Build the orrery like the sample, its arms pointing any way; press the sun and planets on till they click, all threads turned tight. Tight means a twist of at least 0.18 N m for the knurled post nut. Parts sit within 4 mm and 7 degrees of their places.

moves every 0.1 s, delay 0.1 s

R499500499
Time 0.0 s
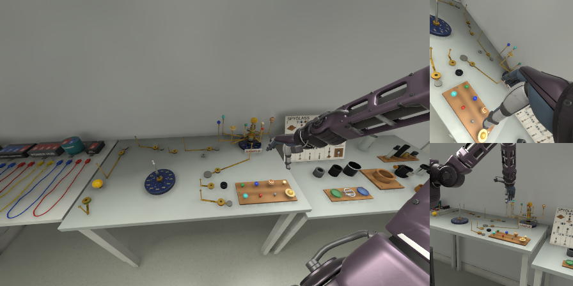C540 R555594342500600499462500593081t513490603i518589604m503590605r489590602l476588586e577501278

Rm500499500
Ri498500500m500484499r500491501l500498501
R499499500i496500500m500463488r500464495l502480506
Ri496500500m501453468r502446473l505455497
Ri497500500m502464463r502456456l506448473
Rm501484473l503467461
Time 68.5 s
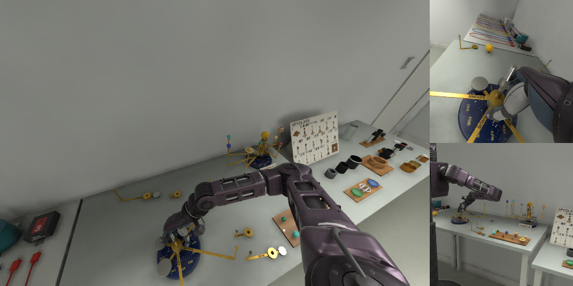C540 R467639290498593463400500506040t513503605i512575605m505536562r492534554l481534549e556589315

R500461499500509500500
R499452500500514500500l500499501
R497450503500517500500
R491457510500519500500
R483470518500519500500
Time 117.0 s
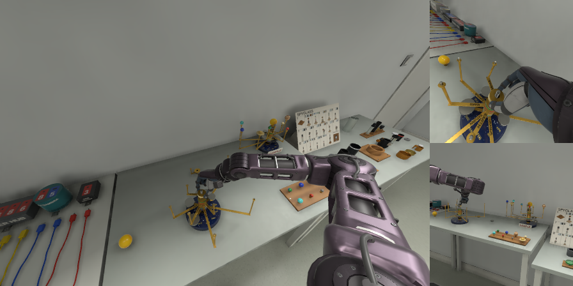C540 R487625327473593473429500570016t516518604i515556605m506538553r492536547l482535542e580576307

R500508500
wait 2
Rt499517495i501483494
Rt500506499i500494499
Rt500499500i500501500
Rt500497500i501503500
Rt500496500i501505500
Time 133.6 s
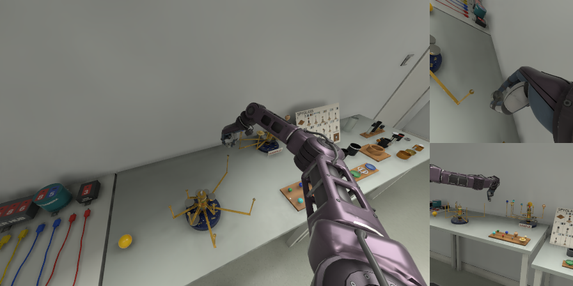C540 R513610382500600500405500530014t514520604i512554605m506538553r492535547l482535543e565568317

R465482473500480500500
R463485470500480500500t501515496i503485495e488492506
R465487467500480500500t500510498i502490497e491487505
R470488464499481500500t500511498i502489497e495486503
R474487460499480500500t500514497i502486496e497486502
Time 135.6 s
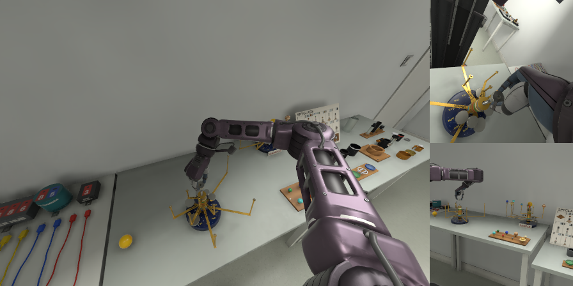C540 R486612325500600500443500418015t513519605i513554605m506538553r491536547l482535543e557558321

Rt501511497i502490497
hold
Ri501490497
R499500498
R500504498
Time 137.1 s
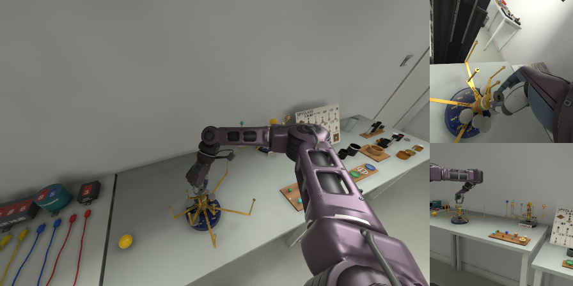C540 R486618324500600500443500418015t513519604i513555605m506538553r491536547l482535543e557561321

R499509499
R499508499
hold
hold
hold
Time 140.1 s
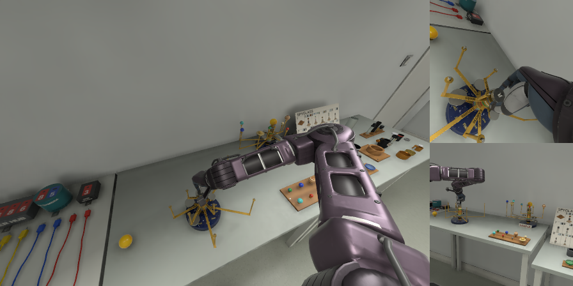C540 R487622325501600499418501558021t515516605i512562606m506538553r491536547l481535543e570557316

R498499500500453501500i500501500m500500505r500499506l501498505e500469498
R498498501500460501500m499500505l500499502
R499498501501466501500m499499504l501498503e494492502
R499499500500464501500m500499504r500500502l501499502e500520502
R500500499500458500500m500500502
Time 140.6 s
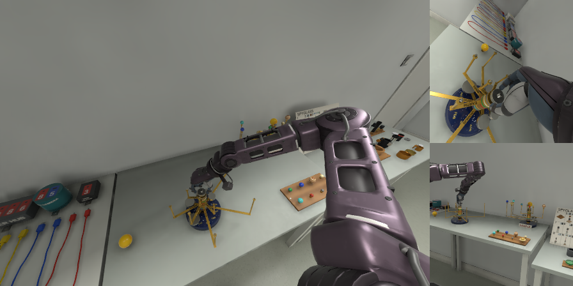C540 R487621326501600500400501493021t513516604i512563606m505536561r491534553l482532548e569551316

R500500498499453500500r500500502
R498498498499449501500l500500501
R498499497499450501500
R498499498500467501500
hold
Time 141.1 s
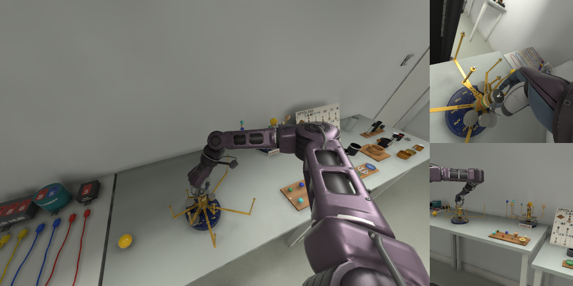C540 R486620325500600499432499427022t513516604i512563606m505537562r491534555l482532550e559559320

R501500499501497500500l500501500
hold
hold
Rt500501500i500497500r500499500
Rt499505500i500493500
hold
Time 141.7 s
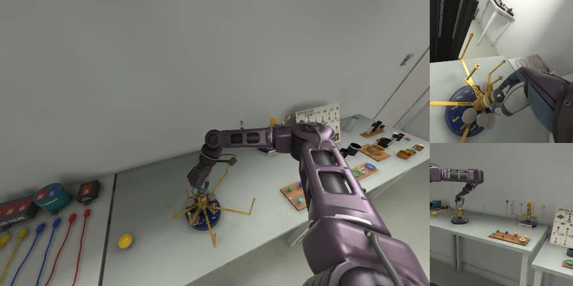C540 R486620325500600500434500425020t513516605i513562606m505537562r491534555l482533550e559559321

R499499498500501500500t500505500i500493500
R499499498500502500500t500504500i500498499
R499500499500506500500i501494499
R500500499500513500500t501510498i502489497m500500499r500501499l501500499
R500500499500529499500t502516495i503482494m500500497r500500497l501500498e520491493
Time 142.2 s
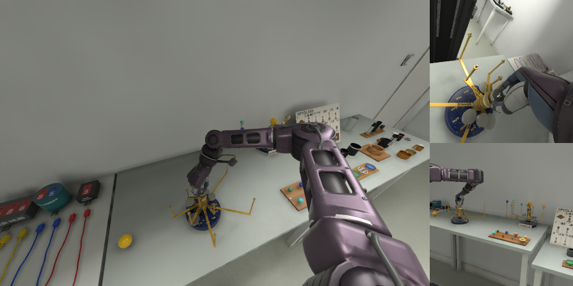C540 R486620325500600500430500429014t512520605i513557606m505537562r491533555l482533550e560559320

R500500499500544499500t502518494i502481493
R500500499500547500500t503517495m500500497r500500498l501500498
R500499499501544501500i502482494m500500497r500500498l501500498
R500499499500541500500r500500498
R500500498500539500500m500500497r500500498l500500498e512498494
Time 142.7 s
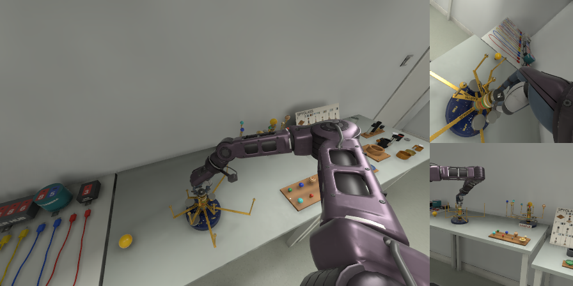C540 R486621325501600500401501489012t511522604i512556605m505537558r491534552l483533547e570553316

R500500498500539500500
R500500499501541500500t504517495m500500498r500500498l500500498
R500500499501548500500m500500498r500501498
R500499499501554500500
R500499499501558500500e472516513
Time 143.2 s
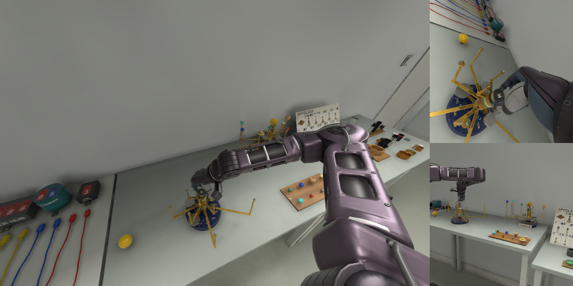C540 R486621325501600499418501557012t511522604i512556605m505537554r492534549l482533544e570560316

R499499499501552500500m500501499r500501498l500501499e463500517
R499499499501532500500
R500499499501513500500
R500499499
hold
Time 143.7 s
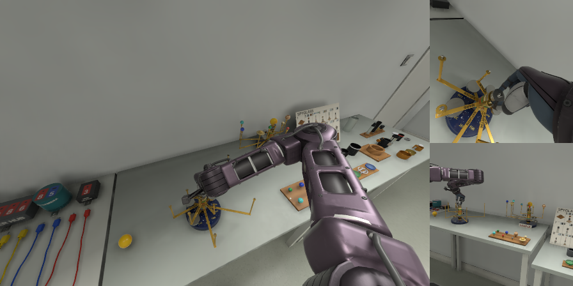C540 R487620325499600500462500592012t512522604i512556605m505538553r492535547l482534543e560560320

Rt503515496i503483495r500501500l500501500
R499499498500495499500t501507498i501492498e502492500
R499499498500488500500t500499500i500501500r500499500l500499500
R499500499500474500500t500497500i500503500r500499500l500499500
R500500499500458500500t500496500i500504500
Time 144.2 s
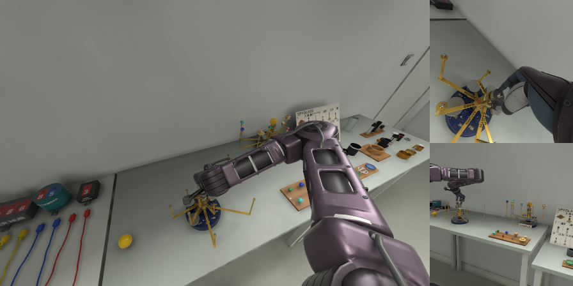C540 R486620325500600500452500588015t513520604i512558606m505538553r492535547l482534543e563557319

R500500499500449500500t500495500i501505500m500499503r500500502l500500501e526482487
R500499498500447500500t500496500i501504500m500499506r500499505l501499504
R499499499500452500500t500498500i500502500m500498506
R499499500500460501500m500500505
R499499501500466501500m500500504r500500502e492484502
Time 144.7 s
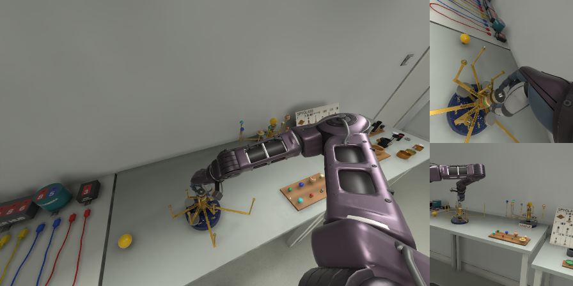C540 R486621325501600500403501526022t513515604i513563606m505536559r492534552l482533547e568547316

R499499501500469500500r500500502l500500501e499506502
R499499499500464500500l500500501e500527503
R500499498500457500500r500500502l500500501
R499499498499451501500i500499500l500500501
R498499498499447501500l500500501
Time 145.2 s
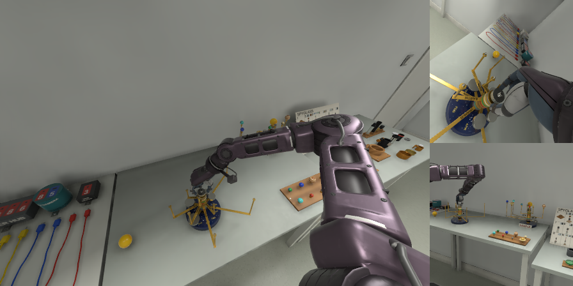C540 R487621325501600500406501465022t513515604i512563606m505536562r492533555l482533548e565555318

R498499498500456501500l500500501
R499499498500475501500l500500502
hold
hold
hold
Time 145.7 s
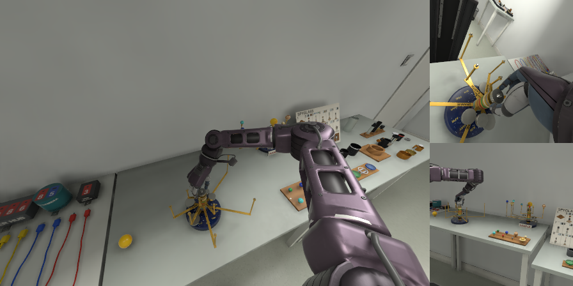C540 R486620325499600499434499425021t513515604i513563606m505536562r492534555l482533550e559559321

Rt500505501i500494500
hold
R499500499501501499500t500505500i500494500
R499500499501502499500t500506500i500498500
R499499499500506500500t501507498i501492498l500500499e504494499
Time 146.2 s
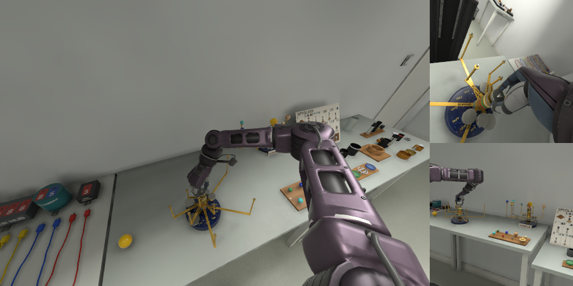C540 R486621325500600500433500426016t513519605i512558606m505536562r492534555l482533550e558559321

R500499499500513500500t501514497i502486496m500500498r500500498l501500498
R500500499500529500500t502519494i503480493m500500497
R500500499500544500500r500500497l501500498
R500499499500548500500t502519494m500500497l501500498
R500500499501543500500r500500498e515478492
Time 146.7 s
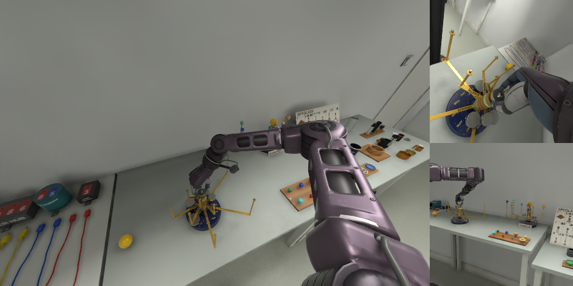C540 R487621325501600500408500461013t512521604i513557605m505537559r492533553l483533548e567555317

R500500499501539500500m500500497r500500498l500500498e509481494
R500499498500537500500
R500500498499537500500t502517495m500500497r500500498l500500498
R499500499500537500500
R499500499500544500500t504517495m500500498r500501498l500501498
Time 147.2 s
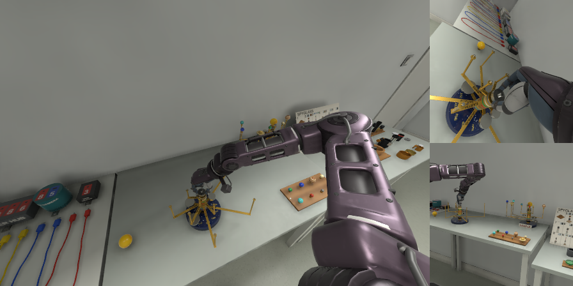C540 R487621325501600499403501525012t511522604i513557605m505537555r492533550l482533545e571552315

R499499499501552500500
R499499499501556500500
R499499499501555500500m500501499r499501499l500501499e465508516
R500499499501538500500
R499499499501518500500e482495507
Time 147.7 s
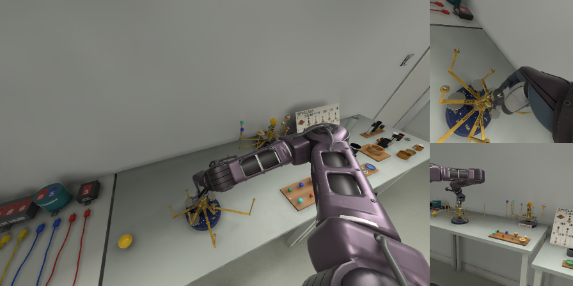C540 R486621325499600499454500589013t512522604i513557605m505537553r492535548l482534543e560558320

hold
Rr500501499
hold
R499499499500497499500t501510498i501489498
R499499499500491499500t500501500i500499500r500499500e507493498
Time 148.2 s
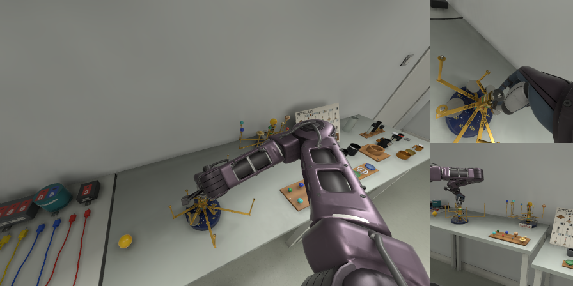C540 R486621325499600500461500592013t513521604i513557605m505538553r492536547l482535543e559558320

R500499499500479500500t500498500i500502500r500499501
R500500499500463500500t500496500i501504500
R500501499500451500500t500496500i501505500e528485487
R500500499499447500500i500503500m500500501r500500501l500500501
R499499498499450500500t500498500m500499505r500500502l500500502
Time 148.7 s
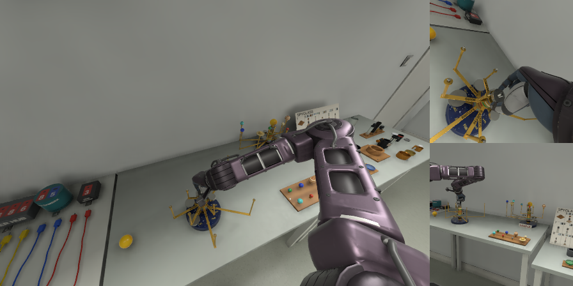C540 R486622325501600500425501567019t513518605i513561606m505538553r492535548l482535543e567554317

R498498499500459501500m500498506r500499505l500499502
R499498500500468501500m500499506l500498505
R499499501501473500500m500500505r500500502e490489502
R499499501501473500500r500500502l500500503e501515502
R499500499500466500500l501500501e509536502
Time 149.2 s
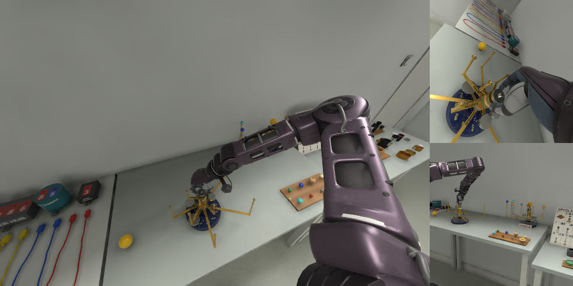C540 R486621326501600500400501502021t513516605i513562605m505536561r492534553l482533548e566544317

R501500498499458500500r500500502l501500501
R500499498499451500500r500500502
R498499498500447501500l500500501
R497499498500457501500e473512510
R499499498500477501500
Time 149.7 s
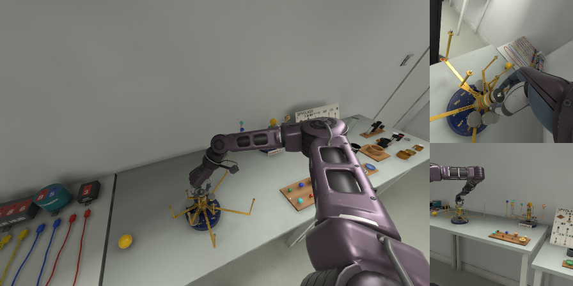C540 R486621325500600500425500434021t513516605i513562605m505536562r492534555l482533550e559557320

R500499499500492500500
hold
hold
Rt500505500i500495500
R499500499500501500500
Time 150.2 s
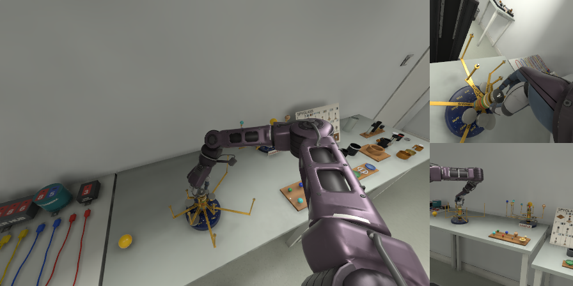C540 R486621325500600500434500425021t513516605i513562605m505536562r492534555l482533550e557557321

Rt500505500i500494500
R500500498501502500500t500505500i500494500
R500499498501506500500t500503499i500496499
R500499499500513500500t500510497i501490497m500500499r500500499l500500499
R500500499500529499500t502516495i503484495m500500497r500500497l501500498e518491493
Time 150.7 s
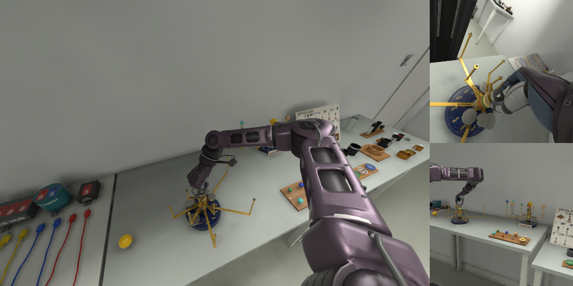C540 R486621325500600500430500429014t512520605i512557606m506536562r492534555l482533550e560557320

R500500499500544499500t503518495i503483494
R500499499500546500500t503518495i503482494m500500497l501500498
R500499499500541501500i502482494m500500497r500500498l500500498e514479492
R500500499500536500500t504517495r500500498e505477495
R500500498500534500500m500500497r500500498l500500498e505488496
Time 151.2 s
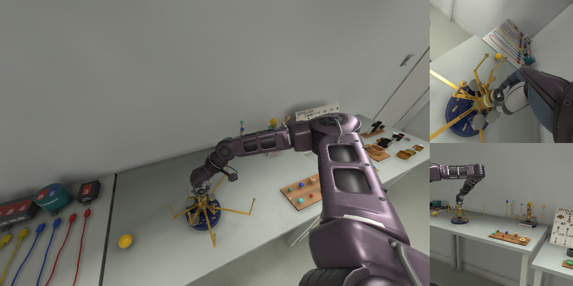C540 R486621325500600500401500486012t511522604i514556605m506536557r492534552l482533547e567548317

R500500498500533500500e509504496
R500500498500534500500m500500497r500500498l500501498
R500500498500537500500
R499500498501546499500
R499499499501554500500t506517495m500501499r500501498l500501498
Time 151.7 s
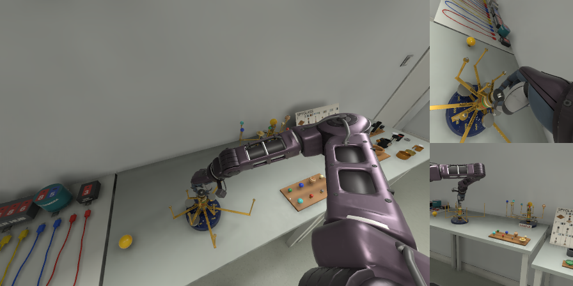C540 R486622325500600499410501543011t511522604i514556605m506536554r492533549l482534545e570554316

R499499499501557500500e472515514
R499499499501550500500e464503516
R499499499501530500500
Rr499501499
hold
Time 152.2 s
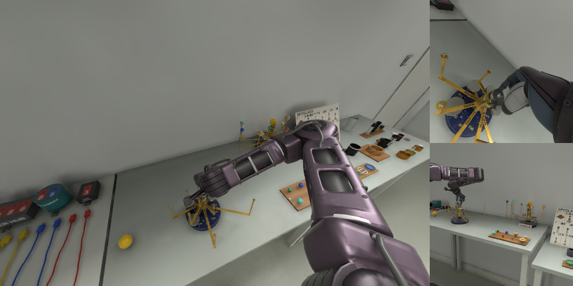C540 R487622325499600500461500592012t512522604i513556605m506537553r492534547l482535543e559558320

hold
R499499498500494499500t503515496i501485495r500501500
R499500498500485499500t501506499i500494499
R499500498500468499500t500499500i501501500r500499500
R499500498499454500500t500497500i501503500r500499500e529485487
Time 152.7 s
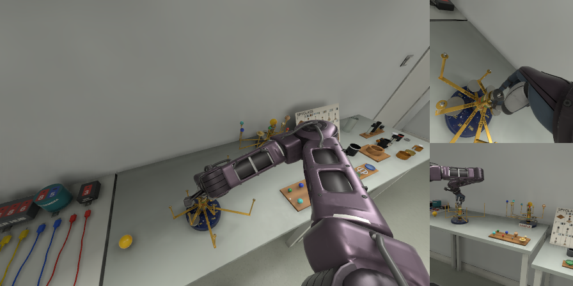C540 R486622325500600500449500586013t513521604i512557605m506537553r491536547l482535543e563557319

R500500498499448500500t500496500i501504500
R500500498499448500500t500496500i501503500e509472493
R499499499500456501500
R498498500500465501500t500498500
R499499501501471501500i499500500m500499504r500500503l501498502e487482502
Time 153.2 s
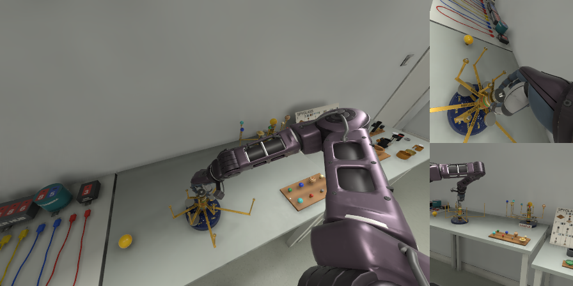C540 R487622325501600499403501524020t513517604i514562606m506537553r492535547l482535543e566544316

R499499501501473500500i499500500m500499506r500499503l500499504e499502501
R499500499500469500500m500499506r500499506e506529502
R499499498499461500500m500500505l500500502e506541503
R500499498499454501500m500500504r500500502l501499504
R499499498500448501500r500500502
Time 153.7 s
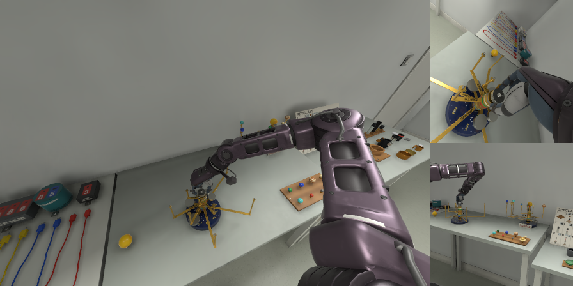C540 R486621326501600500405501470021t513516604i513562606m506536560r492533553l482533547e565554318

R498499498500451501500l501499502
R498499498500469500500r500500502l500500501e479505508
R499499499500488500500
R501500498
hold
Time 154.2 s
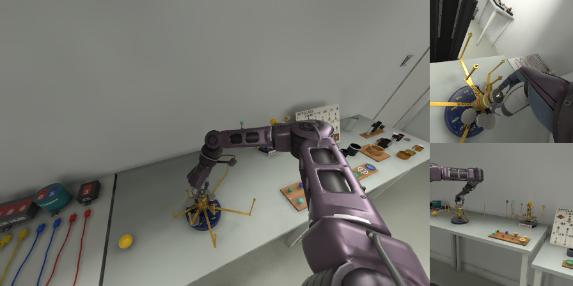C540 R486621325500600500434500425021t513516604i513562606m506536562r492533555l482532550e558558321

R500500499t500502500i500497500
Rt500505500i500494500
hold
Rt500504500i500494500
R499500499500501500500t500501500i500496499
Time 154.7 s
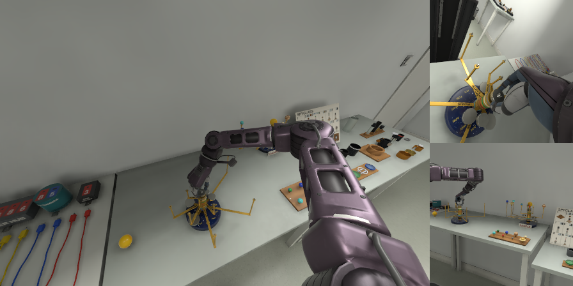C540 R486621325500600500433500425016t513519605i513558606m506536562r492533555l482532550e558558321

R499500499500505500500t500508498i501490497m500500499r500500499l500501499
R500500499500510500500t501515496i502484495m500500497r500500497l501500498
R500500499501524499500t501518495i502482494l501500498
R500500499501540499500t501518495i503482494m500500497l501500498e525488490
R500499499500546500500m500500497r500500498l501500498
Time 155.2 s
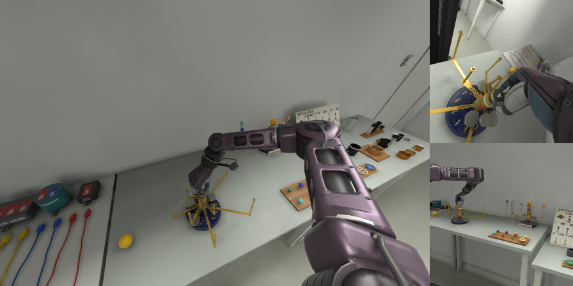C540 R486622325501600500414501449013t512521604i512556605m506536559r492533552l483533548e564556319

R500499499500543501500r500500498
R500500500500538500500t504517495m500500497r500500498l500500498
R500500499500536500500e507487495
R500500498500535500500m500500497r500500498l500500498e510502495
R500499498500535500500
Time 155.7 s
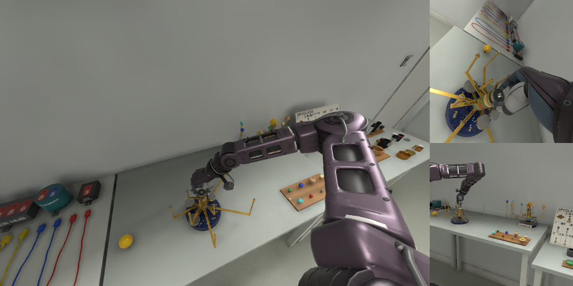C540 R487621325500600500401500513012t511521604i514556605m506536555r492533550l482533545e570550316

R500500499500538500500
R500500499501547500500t506516496m500501499r500501499l500501499
R500499499501554500500
R499499499501557500500e472514514
R499499499500550500500e464501516
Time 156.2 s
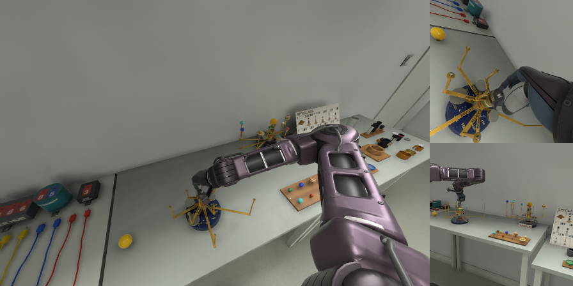C540 R486621325500600499439500579013t512522604i514556605m506537553r492534548l482534544e566559318

R499499499501530500500r499501499l500501499
R500499498501512499500
R500499498
hold
Rt504515496i501485496r500501500
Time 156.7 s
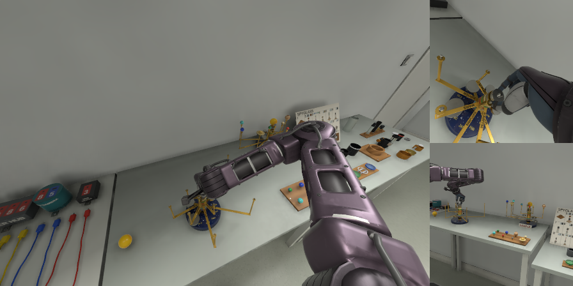C540 R486621325500600500462500592013t512521604i514556605m506537553r491535547l482535543e559558320

R499499498500494500500t502506499i500494499e504493499
R499500498500487500500t500499500i500501500r500499500
R500500499500472499500t500497500i501502500r500499500
R500500499500457499500t499495500i501504500
R500500499499449500500e524480488
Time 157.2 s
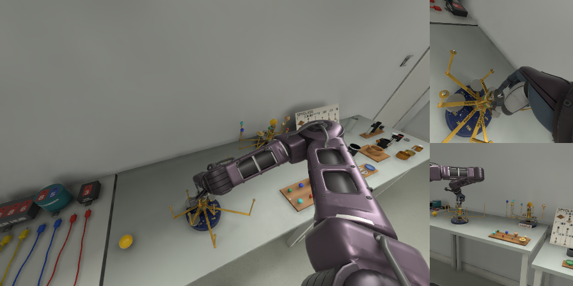C540 R486622325501600500433501574018t513518604i514560606m506537553r491534547l482535543e566556318

R500500498499447500500
R499499499500454501500t500499500m500499504r500500502l501498502
R498498500500463501500i499501500m500500505r500501504l500499505
R499498501500471501500m500500505r500500504l500499504e488476501
R499499501501473500500m500500505e496496501
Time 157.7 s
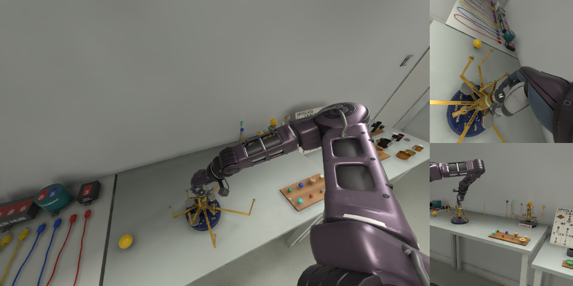C540 R486622325500600500401501511021t512516604i513562606m506537558r492535551l482533547e565542316

R499500500500471500500r500500502l501499502e507525501
R500500498500462500500m500500503l501499502
R500499498499455500500r500500502l500500501
R499499498500449501500l500500501
R498499498500449501500r500500502l500500501
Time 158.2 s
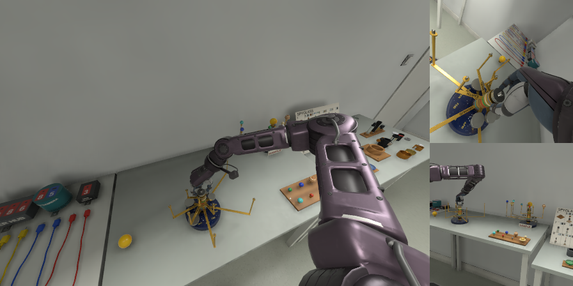C540 R486621325501600500414501449021t512515604i513562606m506537562r492535554l482533549e563554319

R498499498500465501500
R499499498500484500500
Rr500499501
hold
hold
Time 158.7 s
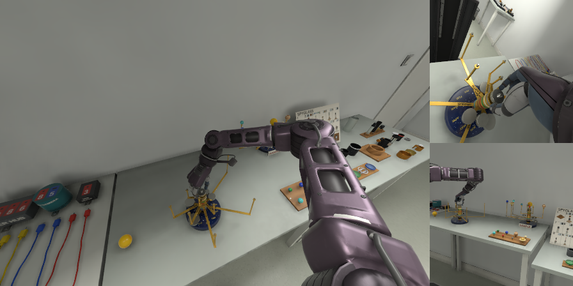C540 R486621325500600500434500425021t512515604i513562606m506537562r492534556l482532550e558557321

Rt500505500i500494500
R499500499500501500500
Rt500505500i500494500
R500500499500502500500t500504500i500493500
R500499499500506500500i500495499
R500500499500513499500t501510498i501488497m500500499r500500498l500501499
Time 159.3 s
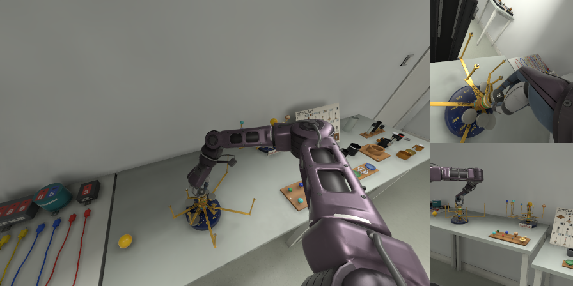C540 R486621325500600500432500426014t512520605i512557606m506537562r492534556l482532550e559557321

R500500499500529499500t502516495i503483493m500500497l501500498e518490493
R500500500501544500500t503518494i503482493r500500497
R500500500501547500500t503519494i503480493m500500497l501501498
R500499499500541501500t503518495m500500497r500500498l501500498e513477492
R500499499500536500500r500500498e505475495
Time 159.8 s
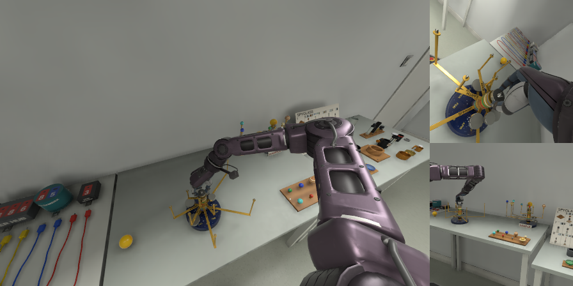C540 R486622325501600500403501474012t512522604i512556605m506537558r492534553l483533547e567551317

R500499498500534500500m500500497r500500498l500500498e507489495
R500500498500533500500
R500500498500534500500t502518495m500500498r500500498l500500498
R500500499500537500500m500500498r500500498l500501498
R500500499501545500500
